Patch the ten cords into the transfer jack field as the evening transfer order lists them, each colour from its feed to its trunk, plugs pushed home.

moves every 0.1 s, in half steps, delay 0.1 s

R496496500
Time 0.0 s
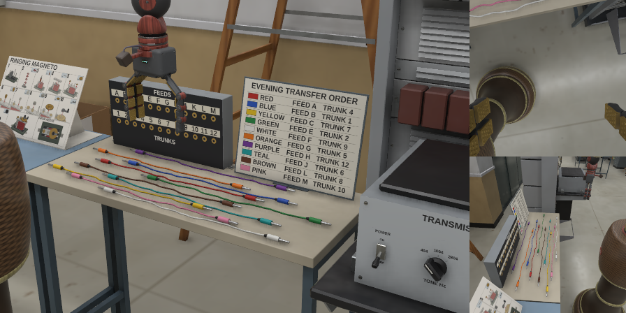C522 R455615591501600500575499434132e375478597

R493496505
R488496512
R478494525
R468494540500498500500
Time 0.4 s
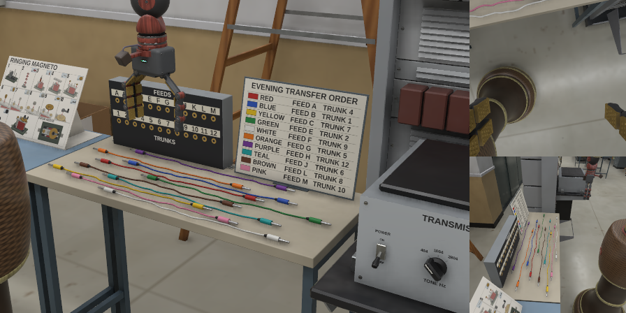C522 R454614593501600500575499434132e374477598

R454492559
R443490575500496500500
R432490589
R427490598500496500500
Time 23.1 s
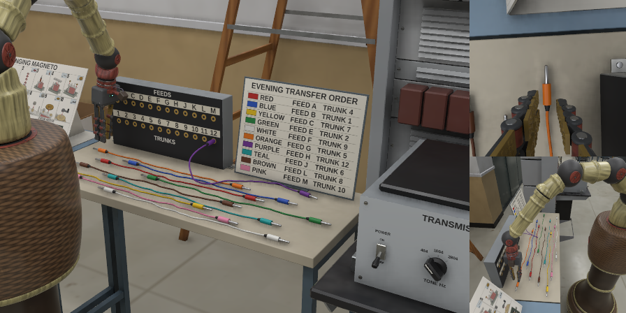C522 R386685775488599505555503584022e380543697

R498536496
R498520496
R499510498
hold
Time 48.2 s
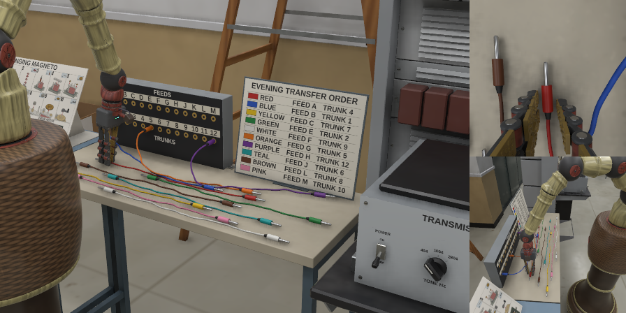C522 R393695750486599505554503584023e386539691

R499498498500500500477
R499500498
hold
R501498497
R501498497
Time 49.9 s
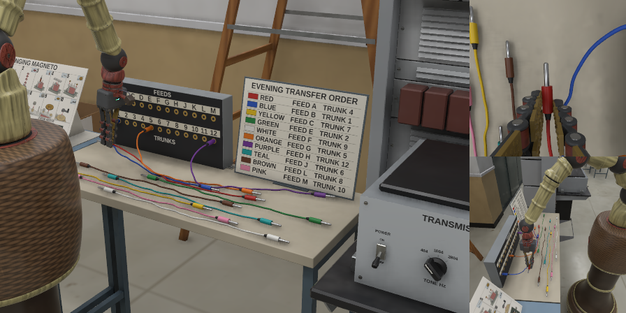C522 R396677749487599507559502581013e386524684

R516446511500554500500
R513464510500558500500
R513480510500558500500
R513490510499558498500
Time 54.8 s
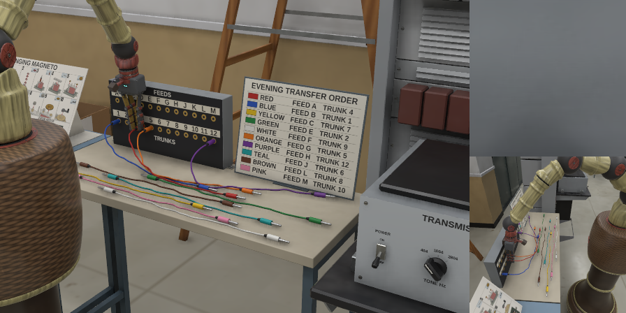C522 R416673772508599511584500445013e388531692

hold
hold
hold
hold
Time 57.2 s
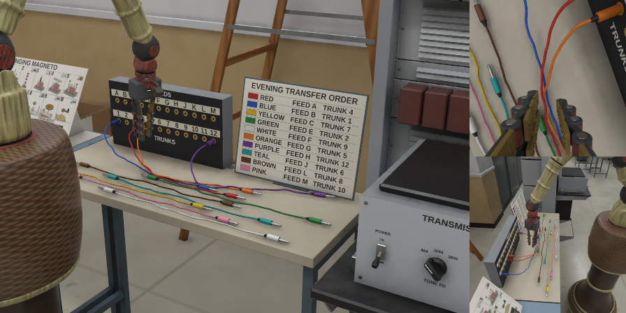C522 R428666729491599511575500566023e402512669

R520496441500452500500
R515496450500466500500
R510496467500482500500
R504498483
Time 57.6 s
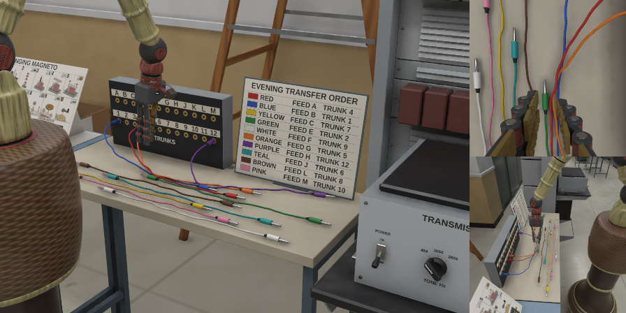C522 R431666718488599508552499586023e406511664

hold
hold
hold
hold
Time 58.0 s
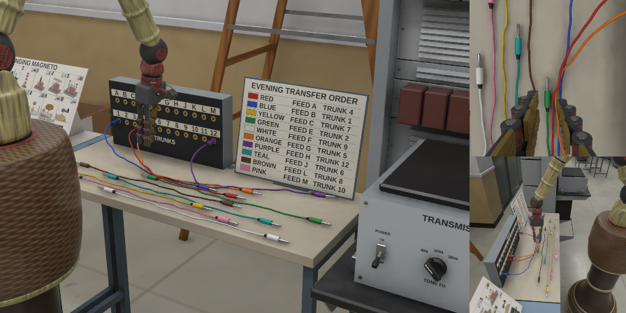C522 R432666717488599507551500586023e406510664

hold
R500496496
R499496494
hold
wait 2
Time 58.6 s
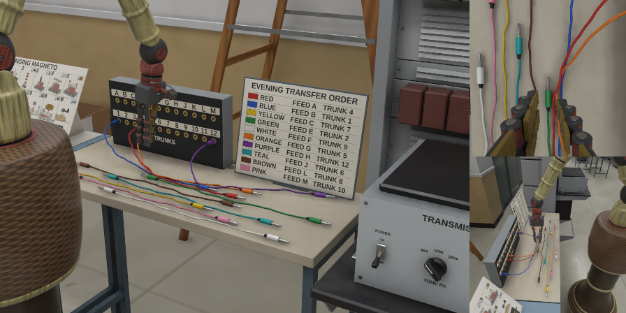C522 R432666717488599507551500586023e406510663

R504508494502500499500
R509520490505500496500
R515542480508502492500
R520556476510506489500
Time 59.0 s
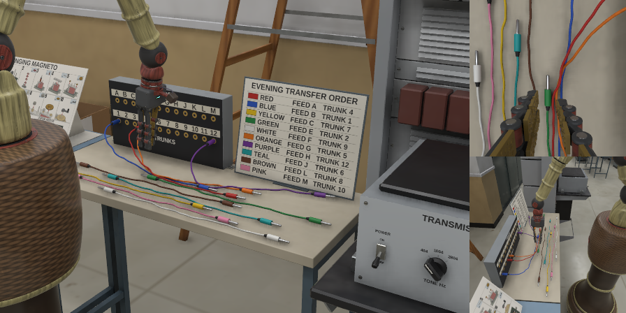C522 R433669716490599509551497586023e407511663

R519568474509506490500
R516568482509504490500
R509564492506502493500
R503558497
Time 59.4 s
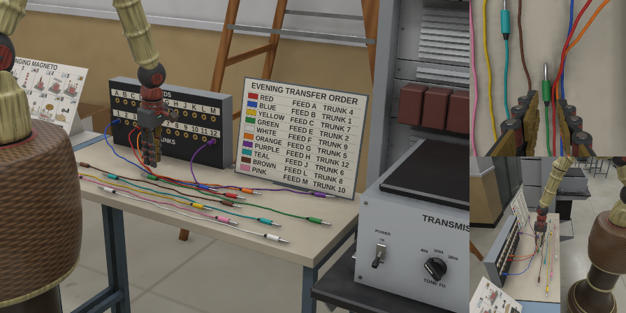C522 R436683712497599515553489584023e410519664

R502548504
R499542503502500499500
R499526503
R499514498
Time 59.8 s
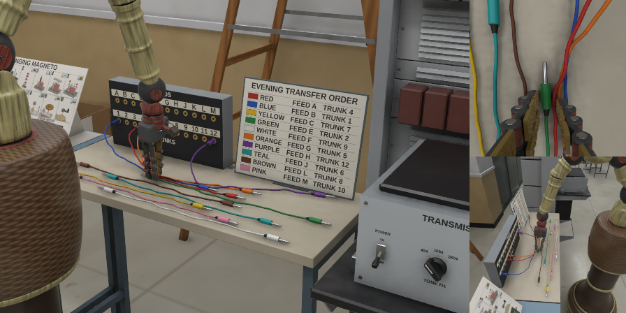C522 R437694713497599516553488584023e412529667

hold
hold
hold
hold
R498498496500500500477
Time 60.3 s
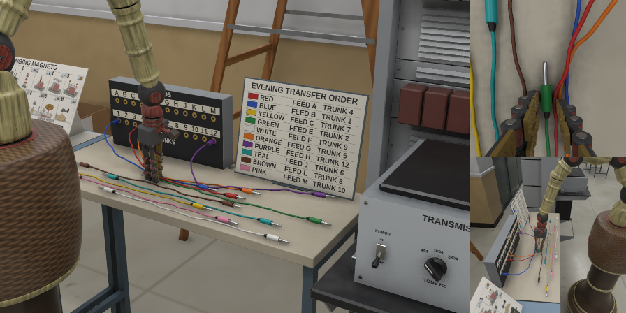C522 R437695713498599516553488584023e412531668

R498500496
hold
hold
hold
hold
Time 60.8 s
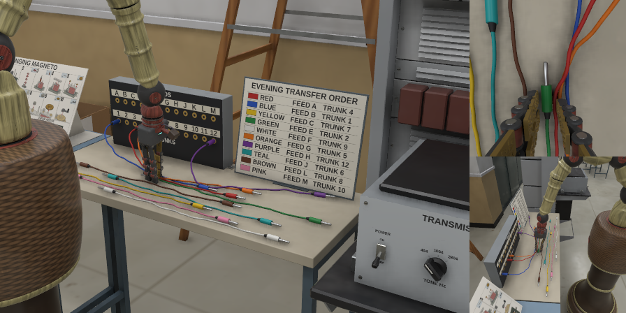C522 R436695713498599516553488584021e412531668

hold
R501494497
R500486496
R499476494
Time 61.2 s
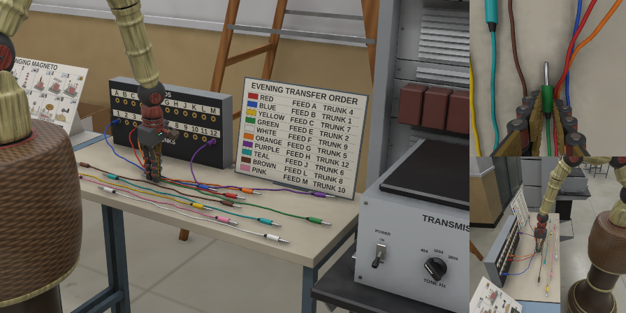C522 R437695713498599516553488584013e412531668

R500454491500502500500
R499432492500504500500
R494410501500510500500
R483404512498516501500
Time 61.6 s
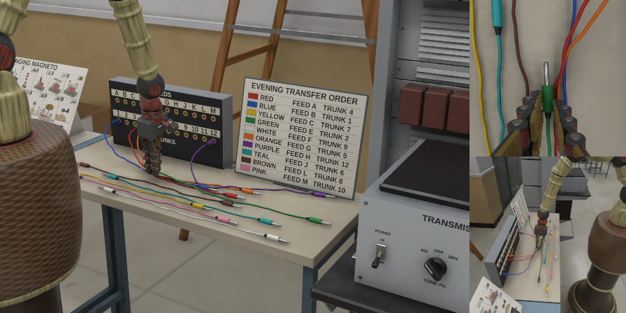C522 R437687712498599516555487583013e411524665

R473408529496528502500
R465424544495538504500
R457450556497548503500
R453472562497554503500
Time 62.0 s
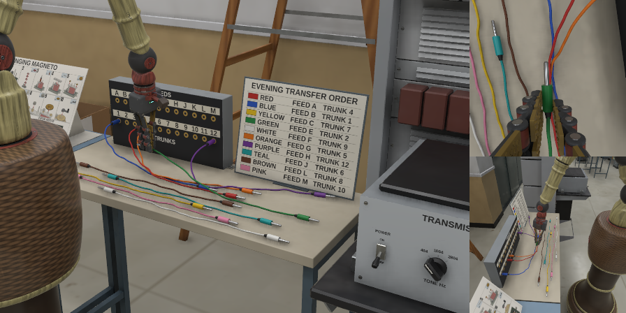C522 R432669718500599515569489572013e403510664

R449490562497556503500
R449494564498558505500
R449496562500558504500
R449494564500558504500
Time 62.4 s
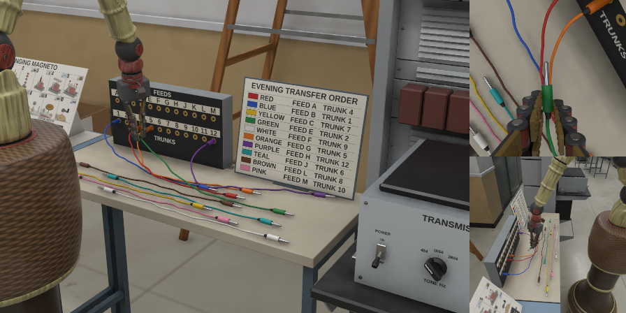C522 R422666731503599512591492541013e395509671

R449496564500558504500
R450496566502558504500
R449498564502558505500
R449496564502558505500
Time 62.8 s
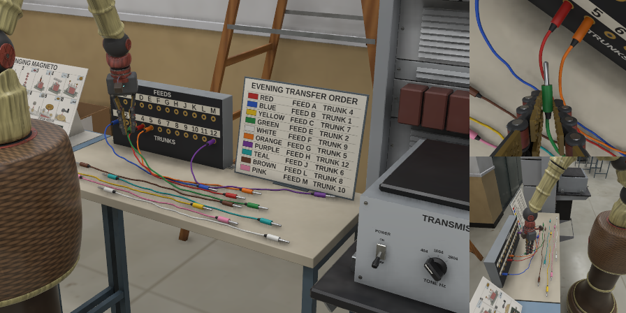C522 R412666745505599510600495501013e387513679

R449494564502556505500
R448496566502554504500
R447502569503548503500
R450508570503538503500
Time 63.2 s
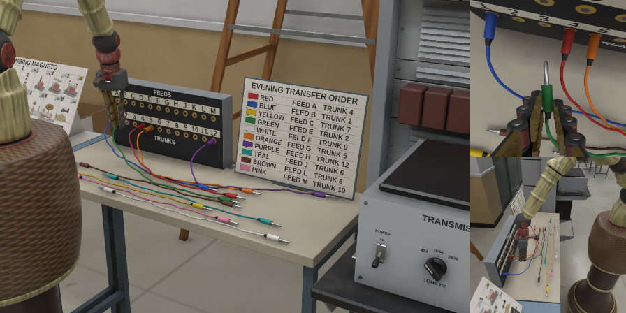C522 R401666759506599509593498463013e381518685

R466520557503522501500
R485526541
R500524524503502501500
R505514511
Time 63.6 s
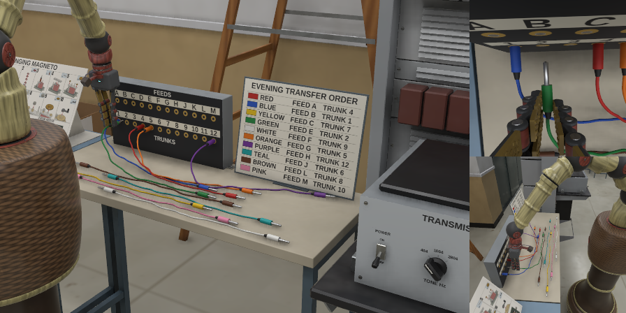C522 R394670772507599508584499446013e376527692

R505504502
hold
hold
hold
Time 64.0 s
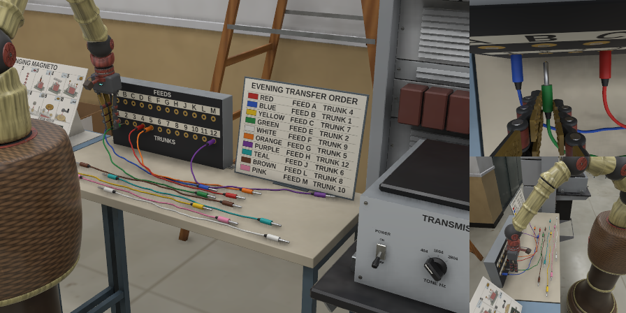C522 R395673774506599509584500446013e377530693

hold
R502496499
R505496502498500501500
R508496508
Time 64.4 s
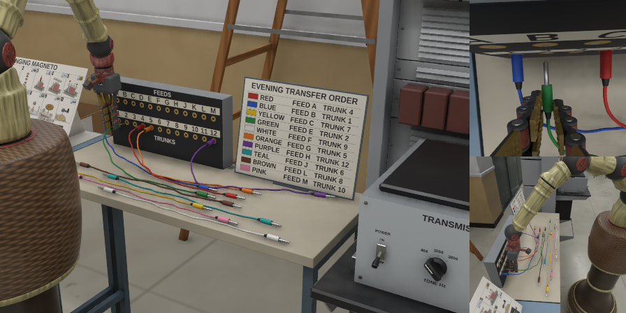C522 R395673774506599509584500446013e377530693

R510496513
R512494517
R514494516
R512494517
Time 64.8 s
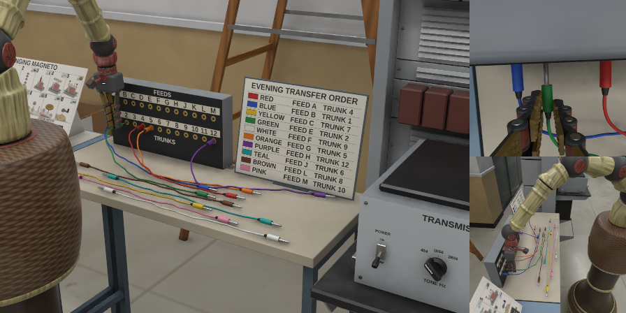C522 R396673777506600508584499446013e378532695

R509498511
R506496508502502499500
hold
hold
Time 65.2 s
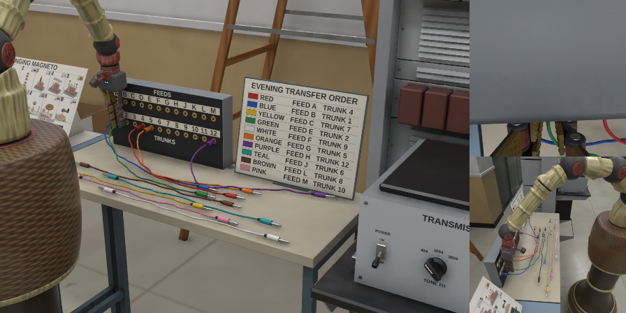C522 R398673779506600508584499446013e379534696

hold
R501496497500500500510
R501496497500500500509
hold
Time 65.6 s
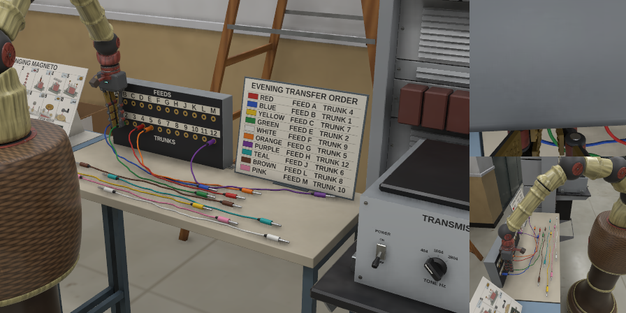C522 R398673780506600508584499446013e379535696

hold
hold
hold
R498496496
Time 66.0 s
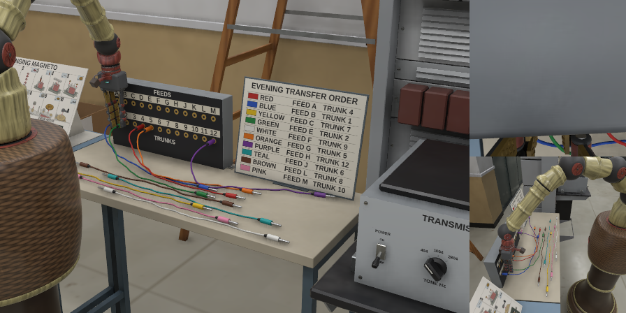C522 R399673780506600508584499446022e379535696

Re503504512
R498498496504500498500
R500502496507500497500
R499504494512500493500
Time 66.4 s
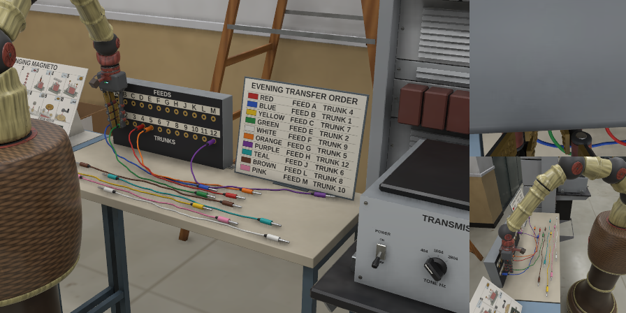C522 R398673780506599509584500445022e379534696

R499502494514500492500
R498502495510500493500
hold
R501498497
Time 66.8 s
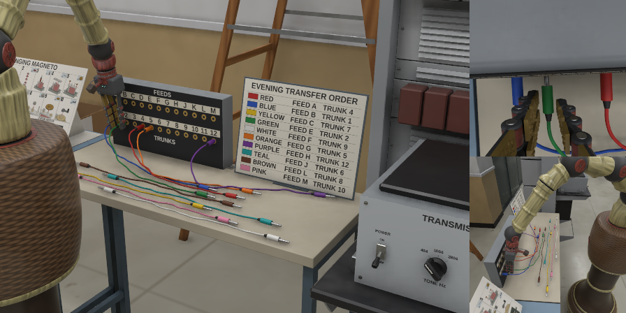C522 R398674779511598517584500445022e377531695

hold
hold
R500496496500500500478
hold
hold
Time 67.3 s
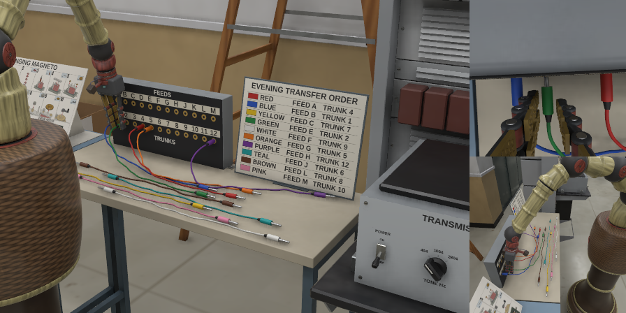C522 R398675780511598516584500445022e377532695

hold
hold
hold
hold
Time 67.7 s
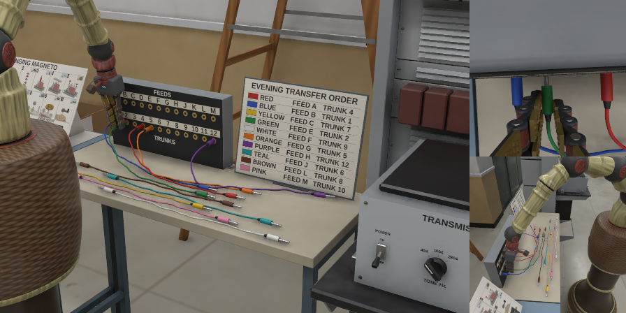C522 R398675779511598516584499446013e377532695

hold
hold
R503494503
R508492508
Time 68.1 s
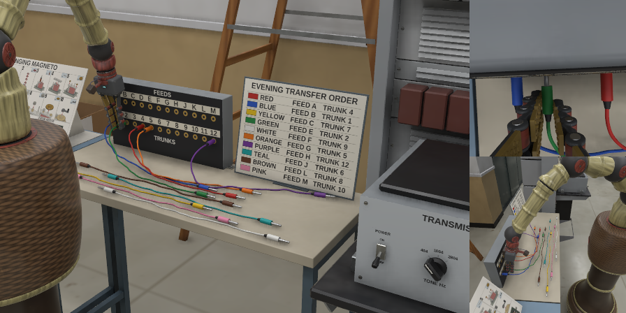C522 R398675779511598516584500446013e377532695

R514490516502500499500
R518490525
R519490529
R518490525
